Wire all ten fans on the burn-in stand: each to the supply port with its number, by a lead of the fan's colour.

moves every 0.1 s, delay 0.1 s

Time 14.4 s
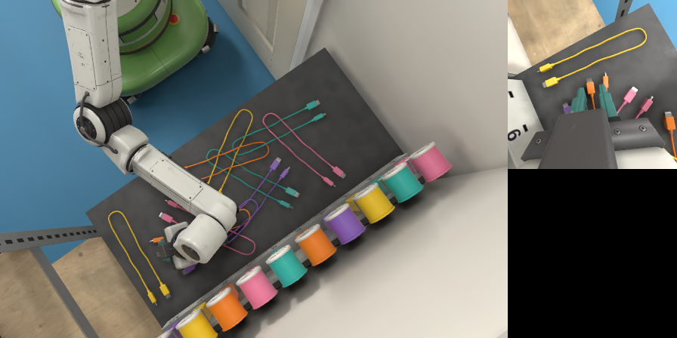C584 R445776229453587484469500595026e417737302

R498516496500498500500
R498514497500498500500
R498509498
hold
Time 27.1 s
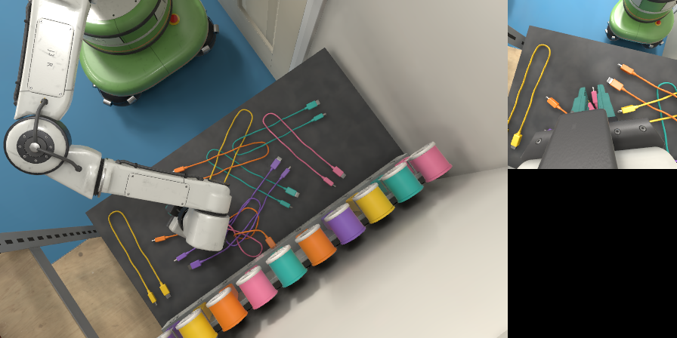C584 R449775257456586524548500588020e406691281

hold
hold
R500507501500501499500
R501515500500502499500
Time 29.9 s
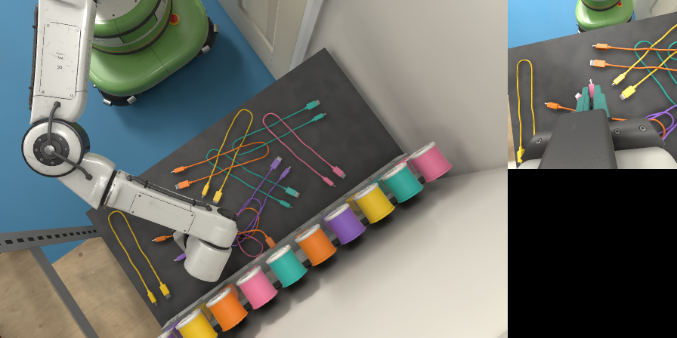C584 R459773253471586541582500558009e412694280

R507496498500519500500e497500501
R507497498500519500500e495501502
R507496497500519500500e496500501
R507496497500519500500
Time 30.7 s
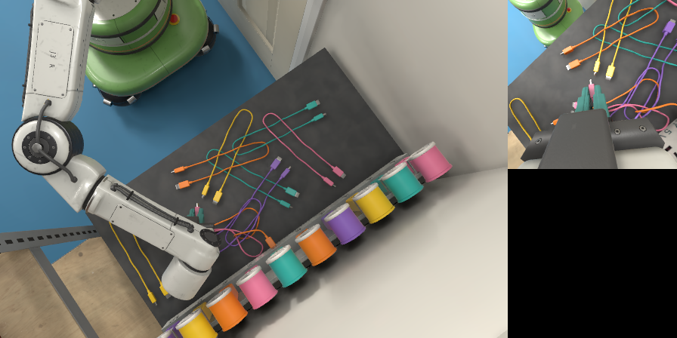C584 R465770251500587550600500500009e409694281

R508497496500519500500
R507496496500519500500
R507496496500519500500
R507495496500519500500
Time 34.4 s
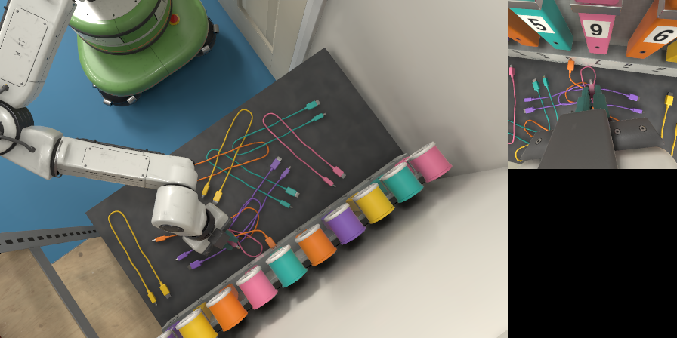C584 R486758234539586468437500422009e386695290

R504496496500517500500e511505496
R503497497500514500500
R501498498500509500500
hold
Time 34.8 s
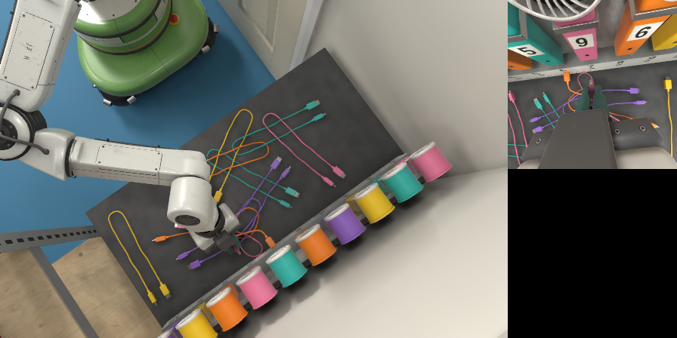C584 R487757232530586460420500441009e391698288

R500499500
hold
R501499500
R506495492
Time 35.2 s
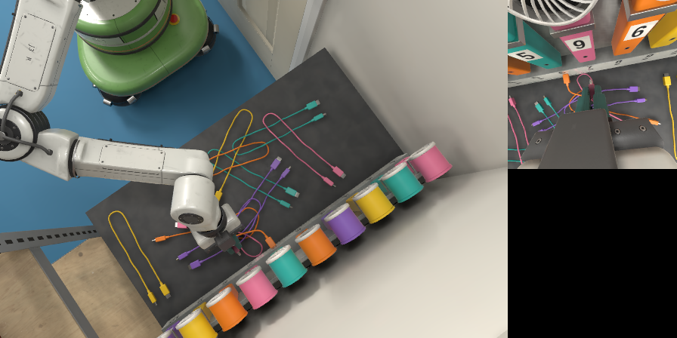C584 R487756232529586459418500443009e391698288

R513489482
R515488480
R512492484499500500500
R508496488e510494495
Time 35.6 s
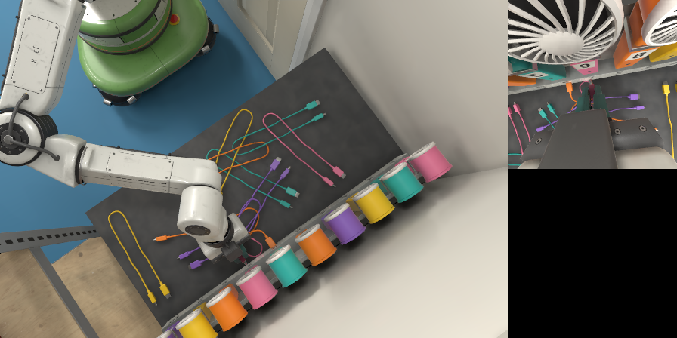C584 R492753226529587459418500443009e397696285

R507498490
R507499490
R508499489
R507499490
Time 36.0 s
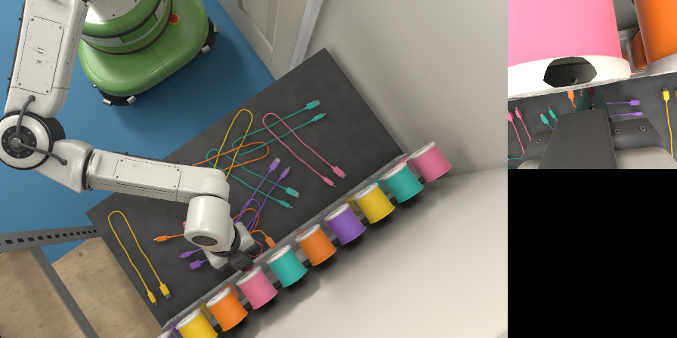C584 R494752222528587459418500443009e401694283

hold
hold
R502499497
R499499502
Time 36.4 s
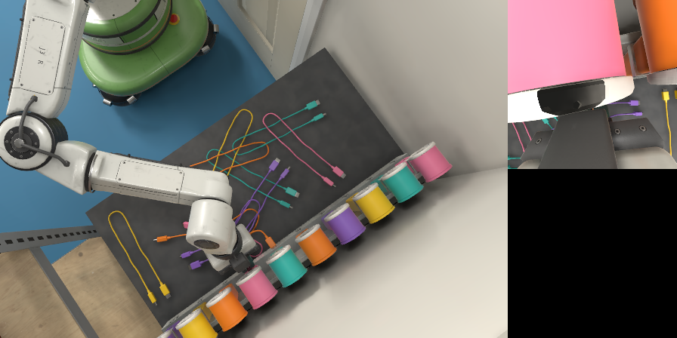C584 R495752222527588461418500443009e402693283

R498499503
hold
hold
R499498503500499500520
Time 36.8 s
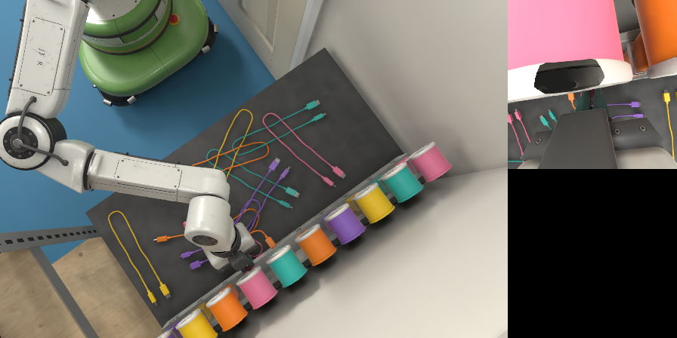C584 R495753222529586458418500443009e400695284

hold
hold
hold
R499499501
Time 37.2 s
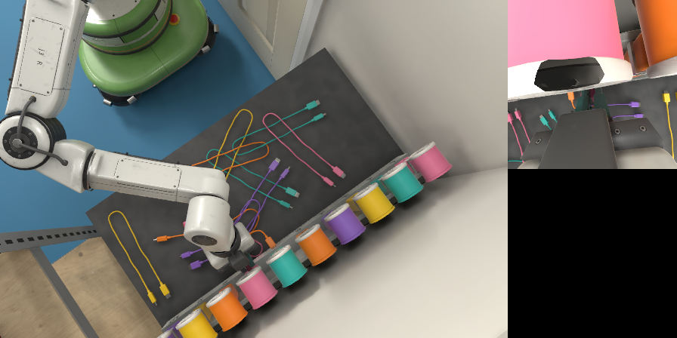C584 R495752223529586458418500442015e400695284

hold
R499498502500501500500
R492489509500502500500
R484481518500504500500e481490505
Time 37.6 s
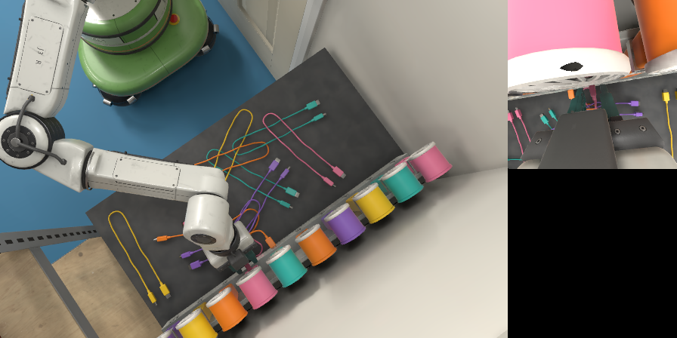C584 R494752223529586458418500443029e399695284

R473489526501510500500e473496510
R465504532501516499500e470511516
R462512534501519499500e472520519
R464512532501520499500e476520519
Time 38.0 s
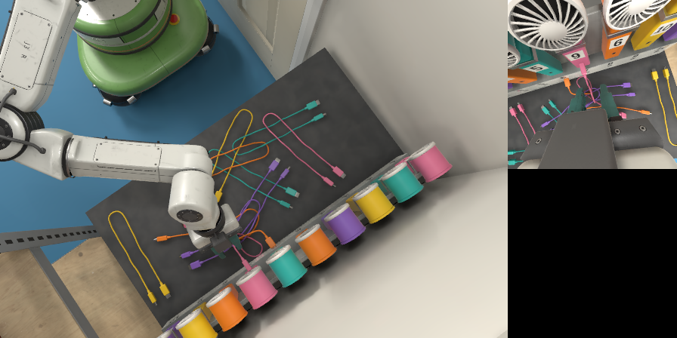C584 R483748233523586455411501455029e389695288

R470512522501520499500e484518515
R477510511500520499500e494516509
R483509504500520499500e500514505
R486508500500519499500
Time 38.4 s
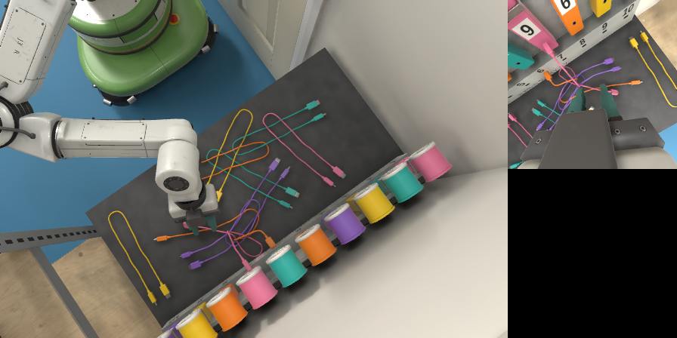C584 R470753243511586450402503483029e381703295

R487507498501519500500
R488507498501519499500
R488507498500520499500
R487507498499520499500e508510500
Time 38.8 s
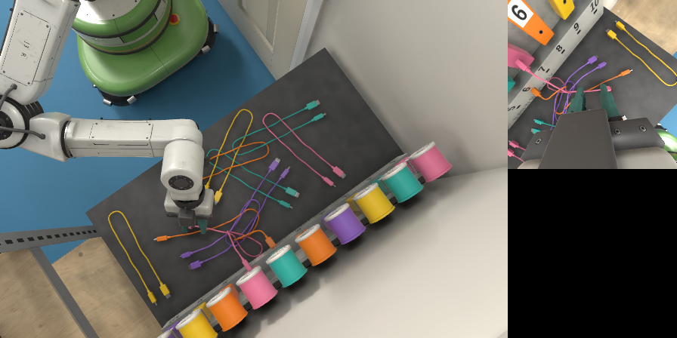C584 R465756242498586450401504512029e384709296

R488507498499519499500
R488507498500519499500
R491508494500519499500
R495509488500519500500e517508495
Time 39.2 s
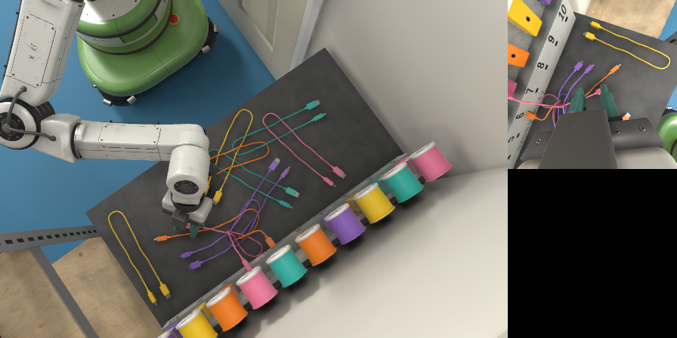C584 R459760242485586452409506540029e387714296

R502511479499519500500e526505490
R508512470499519499500e534503487
R512515466499519499500e540502486
R513518466499518499500e542501487
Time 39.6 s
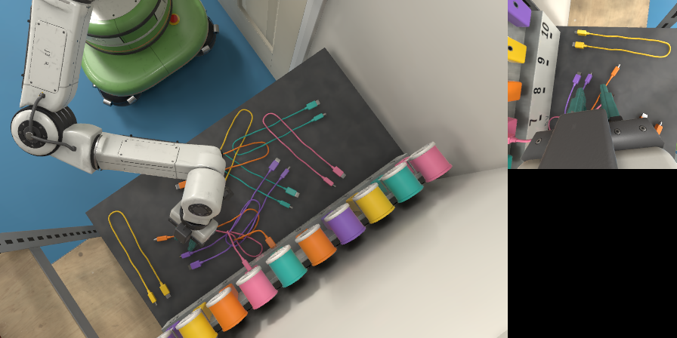C584 R459764233472586458424507565029e398716293

R511522472499514499500
R507523480499509499500
R504516490499504500500
hold
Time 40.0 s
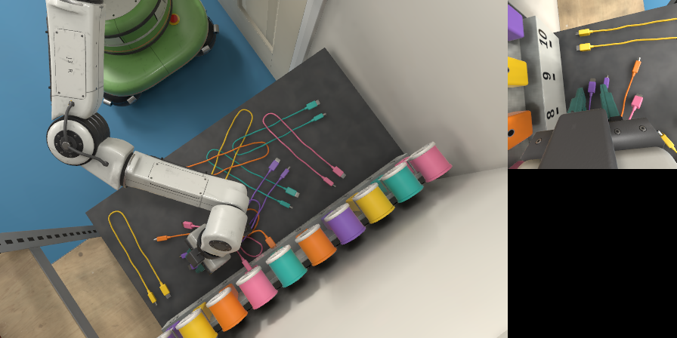C584 R464774221464586464440508580029e414718289

hold
hold
hold
hold
hold
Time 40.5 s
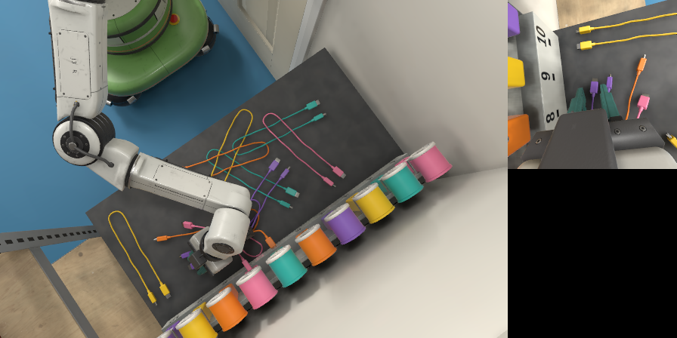C584 R464775220464586464440509580029e415718289

R500499499
hold
R500499500
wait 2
R498507499
R497514498
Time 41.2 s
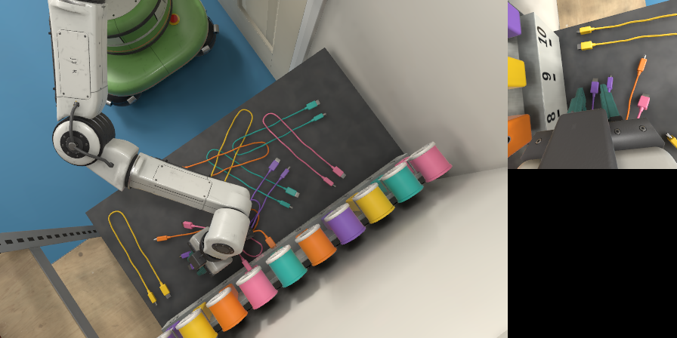C584 R464775220464586464440509580029e415718289

R496516498
R496514498e501503501
R498509499
hold
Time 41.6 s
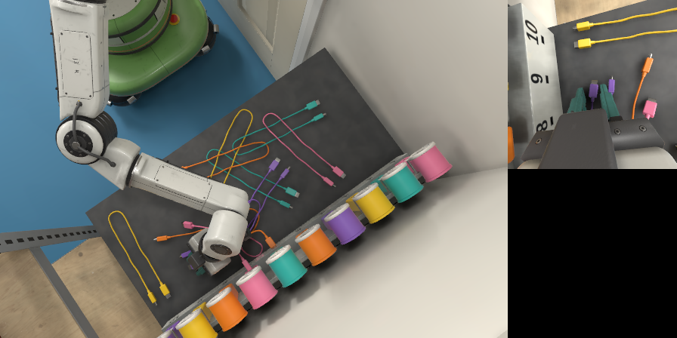C584 R463781219464586464440508580029e415720290

hold
hold
R499500500502500498500
R500499500503500496500
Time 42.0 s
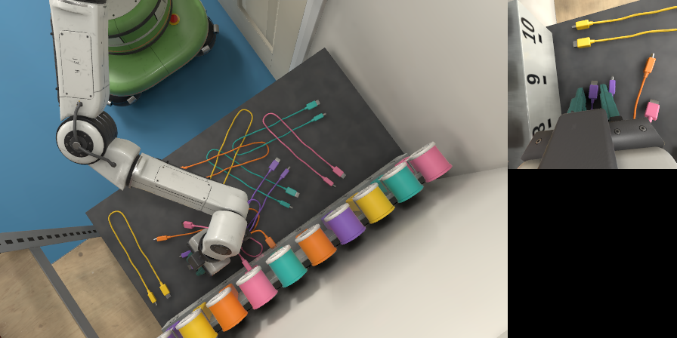C584 R463782219464586464440509580029e415720290

R500499500503500495500
R500499500504500495500
R500499500504500495500
R500499500503499495500
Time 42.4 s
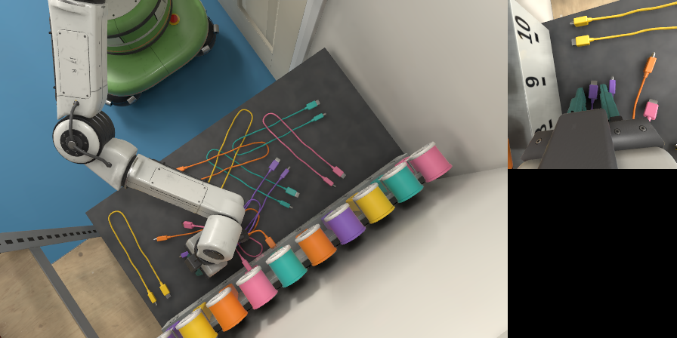C584 R463782219470590469441508580029e414720290

R500500500503499495500
R499499500504500495500
R500499500504500495500
R500499500503499496500
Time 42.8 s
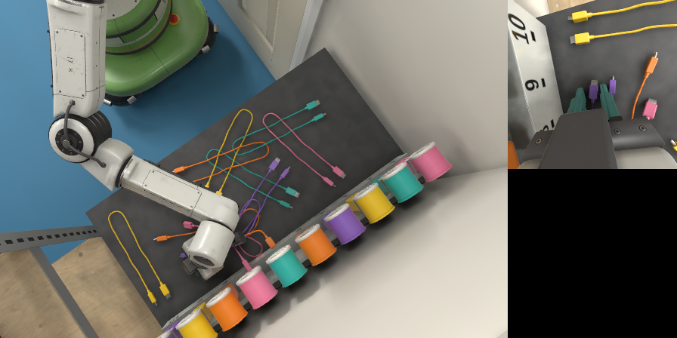C584 R463782219477594473441508580029e412720291

R500500500502499497500
hold
R500499500
hold
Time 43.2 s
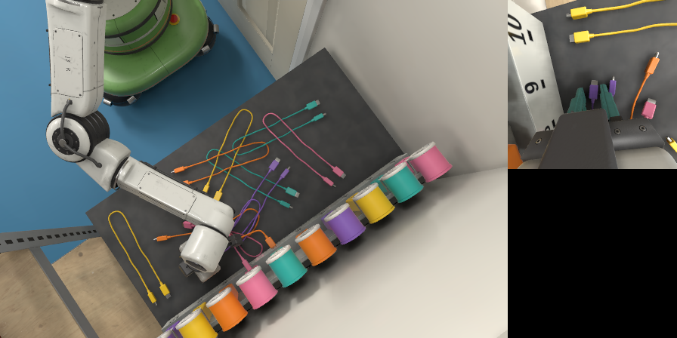C584 R463782219481595476441509580029e411720291

R500499500500500500470
hold
hold
hold
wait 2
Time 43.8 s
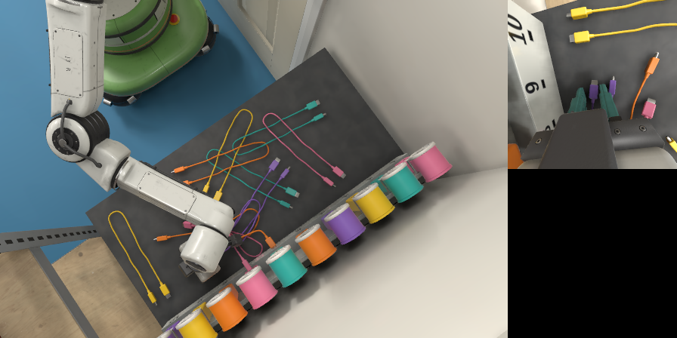C584 R463781218481595476441509580023e411720291

hold
hold
R500497501e498496498
R501485505500498501500e493492497
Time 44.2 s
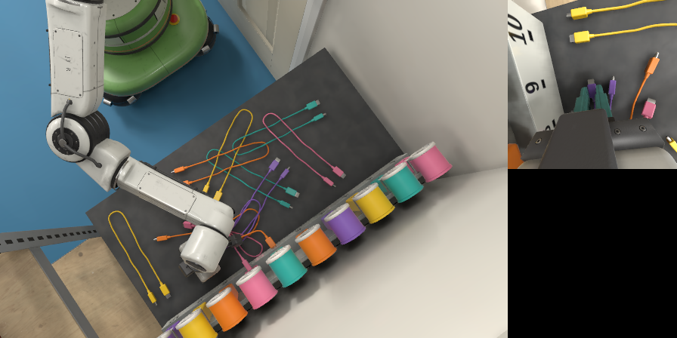C584 R463781218481595476441509580014e411720291

R500472509500495501500
R496473514500490502500
R492482517499484502500
R491492518499482502500
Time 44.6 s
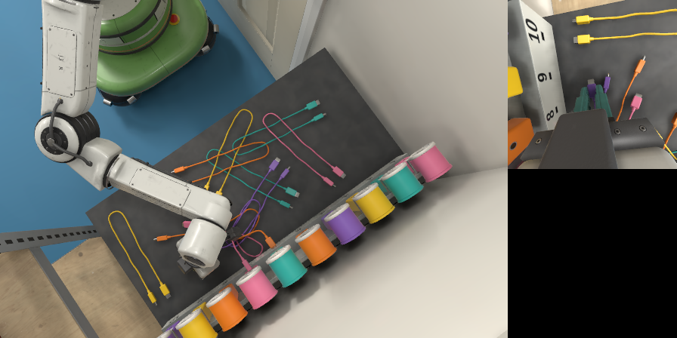C584 R462772222482595474434508575014e406717291

R492498517499482503500e475498509
R495501513499481503500
R498501508499481502500
R501501504499481502500
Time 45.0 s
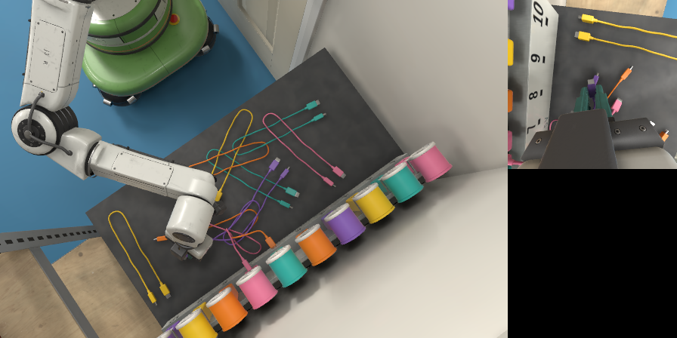C584 R459771229486594467416507554014e395717294

R504500501498482502500
R505500499498482502500e492493500
R505500498498481502500e491490499
R505500498498481501500
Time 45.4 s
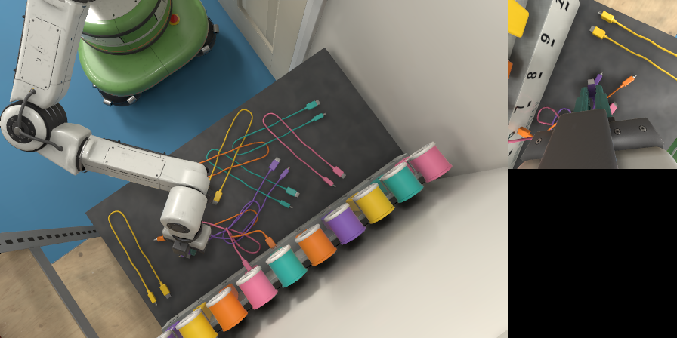C584 R460771230493592462404505528014e391715296

R505500499498481501500
R506500499498482501500
R506500499498482501500
R506500498497481501500e493492500
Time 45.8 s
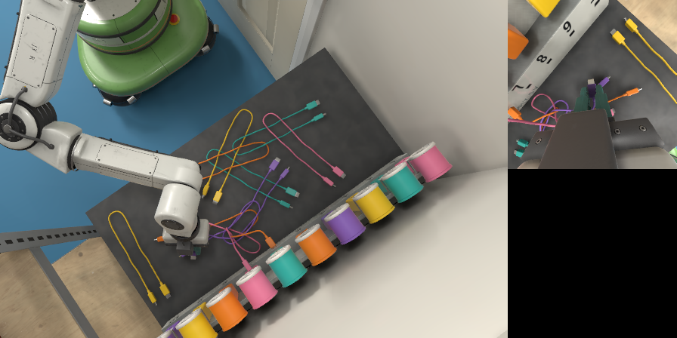C584 R462771229502591459400503503014e387713296

R507500497497481500500e493490499
R511501492497481500500
R514502486497482500500
R518503482498482500500
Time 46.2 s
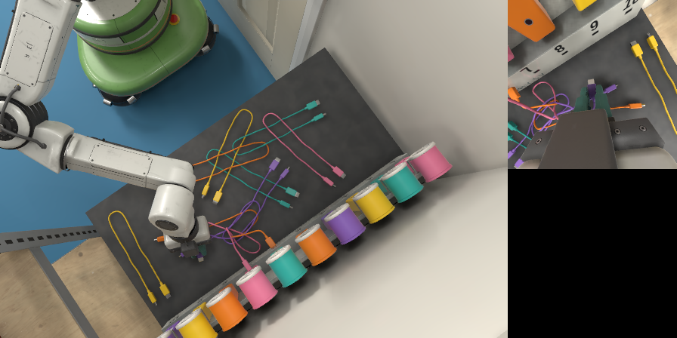C584 R466771228513590457403502475014e385709295

R519503480498482500500
R518502482497484500500e513491490
R514501486497487499500e510492492
R507500492499493499500
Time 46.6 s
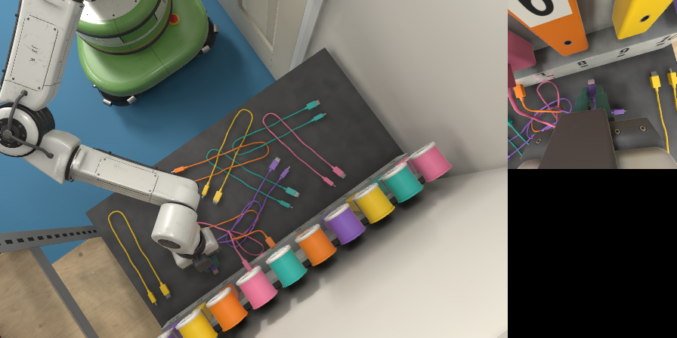C584 R474773219525588459415500448014e390706291

R502500497
hold
hold
hold
hold
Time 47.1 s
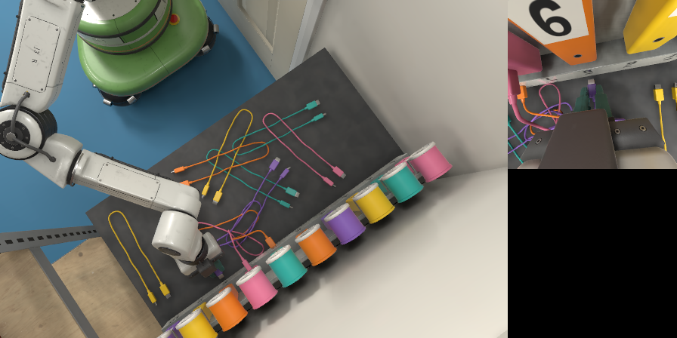C584 R476773217528587460418500443014e392704290

R500500501
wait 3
R502500497498500499500
R504500495496499498500
R505499493496499498500
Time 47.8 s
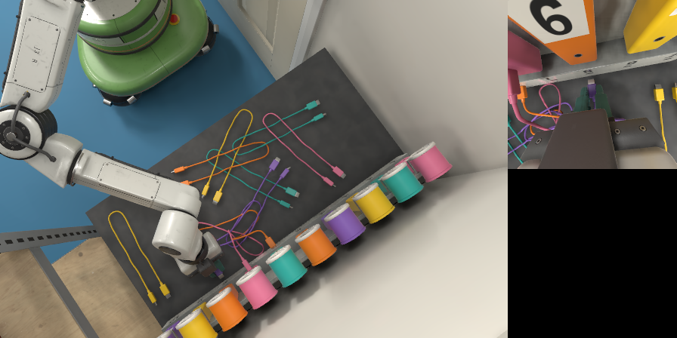C584 R476773217528587459418500443014e392705290

R505499493
R506500493
R506500493
R507499491
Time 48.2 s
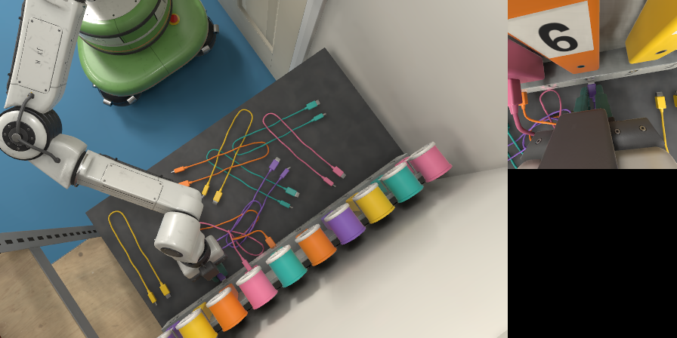C584 R478773214530585457418499442014e394706290

R508499489
R507498490
hold
hold
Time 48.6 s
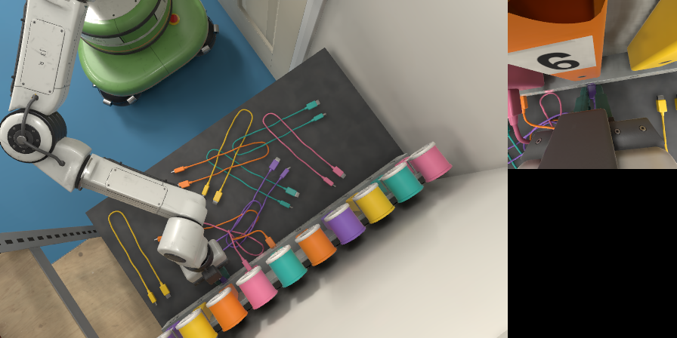C584 R479774212529586458418500442014e396706289

R501498499
R498498503
R498498504
R499498503500500499500
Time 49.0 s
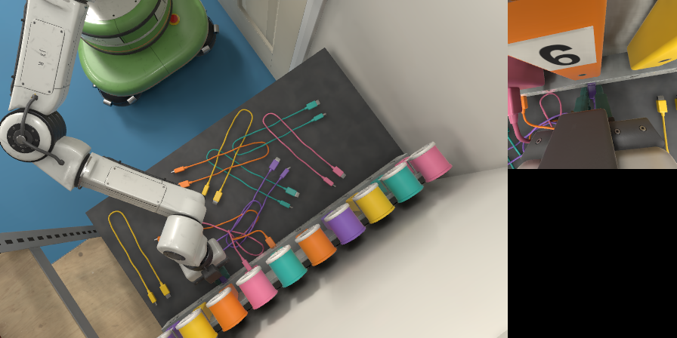C584 R479774213530585456418499442014e395707289

R499498503
hold
R499498503501500500511
hold
hold
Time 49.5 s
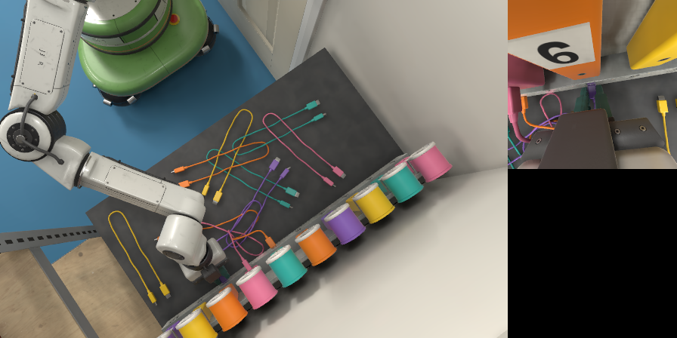C584 R479774213531585456418500443014e395707290

hold
hold
hold
R499498501
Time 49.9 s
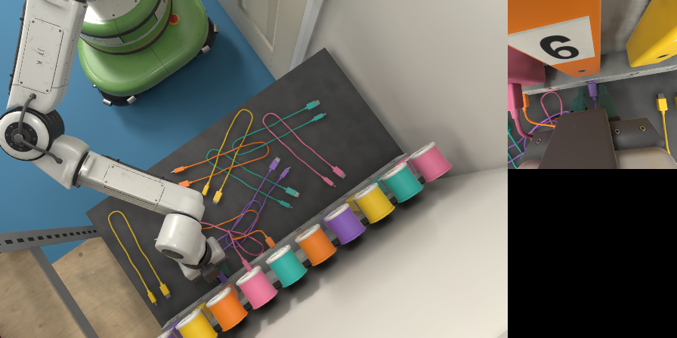C584 R479773213531585457418500443025e394707290

R494488507500502500500e491493501
R490478512500506500500e485490503
R490483512500511501500
R492495509500516501500
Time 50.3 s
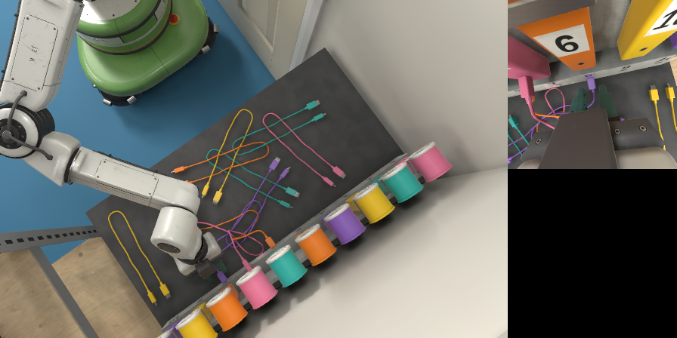C584 R476767217528585455415500448025e390705291

R493501508500518501500
R492501508500519501500
R492501508500519501500
R492501508500519501500e507508500
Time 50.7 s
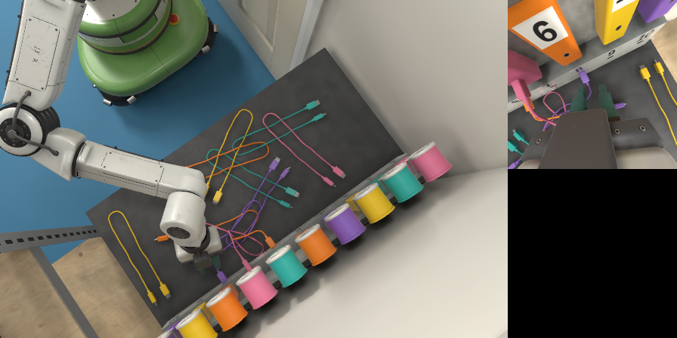C584 R473767220513585449404499473025e391709292

R493500507500519501500e508506499
R493501508500519501500e509507499
R492501508500519501500
R492500508500518501500
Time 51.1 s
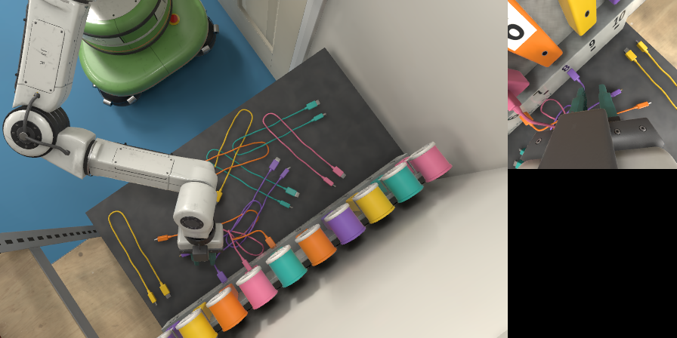C584 R470768223500585448400498497025e394713292

R492501508501518501500
R492501508501519501500
R492501508500519501500e512506499
R492501509500519501500e511505499
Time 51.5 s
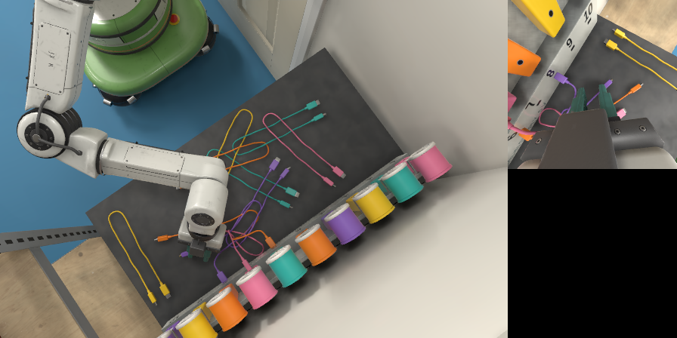C584 R466768227482586452404496528025e399717293

R492500509500519501500e511506499
R493501509501519501500e512507500
R492501509501518501500e512507500
R492500509501518501500e511507501
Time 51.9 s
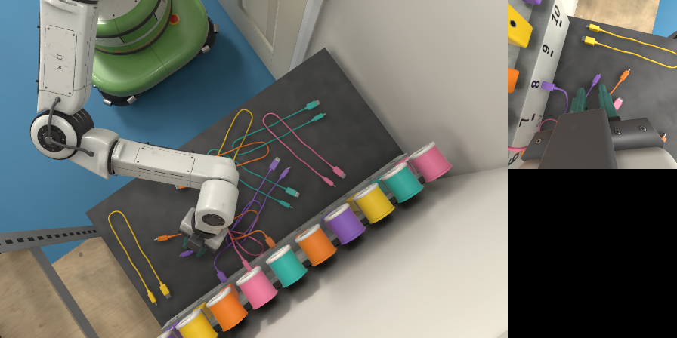C584 R462769231469586459416495554025e404719292

R493501510501519500500e511507501
R493501510501519500500e509500498
R493501509501519500500e505491493
R492500509501519501500e503485491
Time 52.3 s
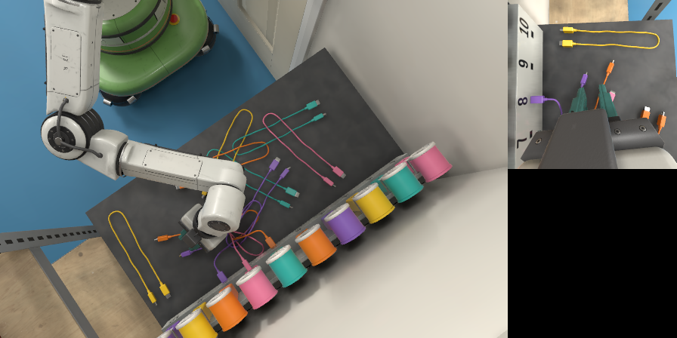C584 R459769235458586471434494575025e408721292

R492500510501519501500e502484491
R493500510500518500500e501483491
R493501510501518500500e500484492
R493501509501519500500e501483492
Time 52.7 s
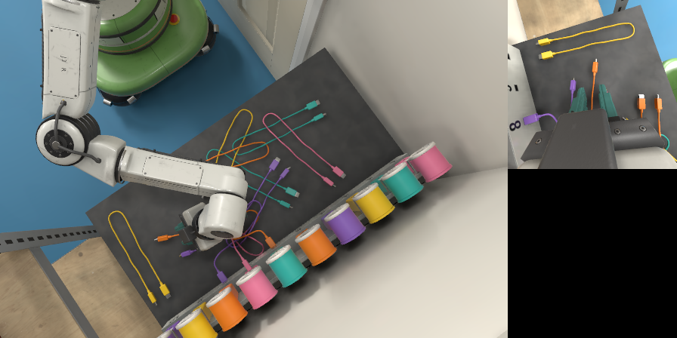C584 R456770239451586484458493590025e409715289

R493501509501519500500e501483492
R493503510501518500500e499483493
R494510509501516499500e500488495
R496515507501513499500e501494498
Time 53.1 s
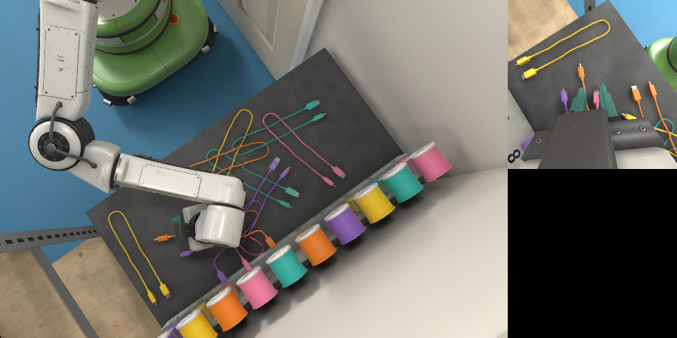C584 R453771243449586499484492598025e409708285

R498511504500507500500e502498499
R500504501500502500500
hold
hold
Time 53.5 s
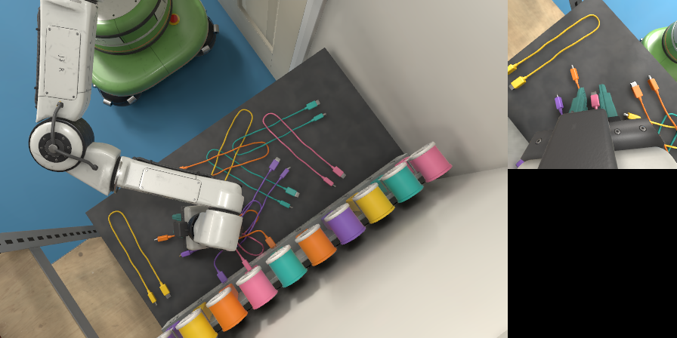C584 R452775244449586504493491599025e409706285

R502503501499497500500
R504507502498494500500
R506508502497493499500
R506508502497494499500
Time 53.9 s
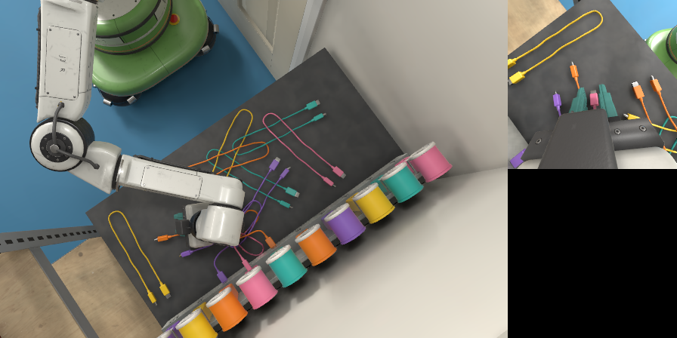C584 R453777245449586501489492599025e409707285

R505508502497494500500
R505508502497493500500
R505508502497493499500
R505508502497494499500
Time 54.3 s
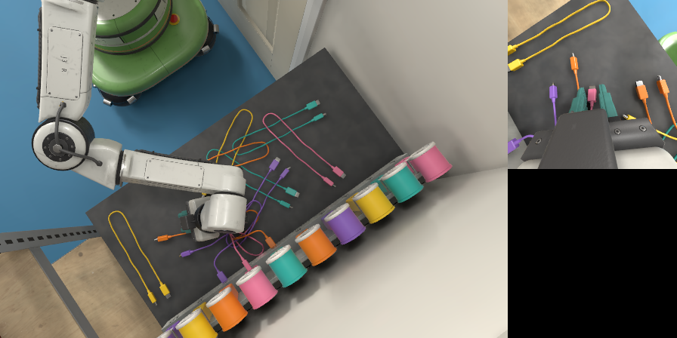C584 R456781246451586491478498597025e409708286

hold
R501501501
R500500500
hold
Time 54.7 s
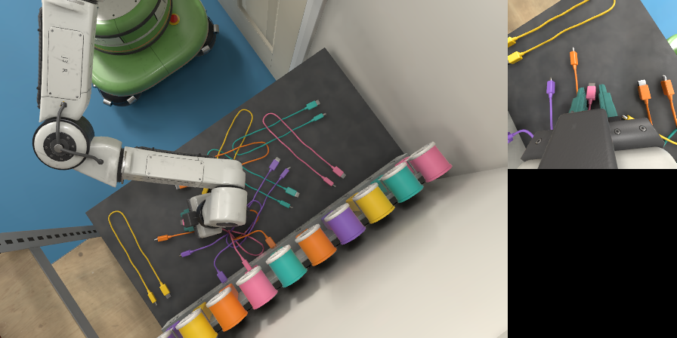C584 R457782246452587487474500597025e409710286

hold
hold
R500499500500502499500
R499499500501504497500
R499499499501505497500
